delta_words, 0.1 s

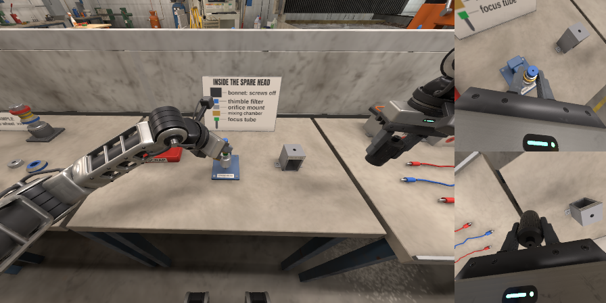R 397 271 273, 0 100 0, -97 0 25, 41. L -8 319 342, 50 71 50, 71 0 -71, 25. Base. Head 0 45. Camera 453, 0 71 71, 100 0 0

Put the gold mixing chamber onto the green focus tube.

R up 1 close 10 L down 5 near 1 close 25
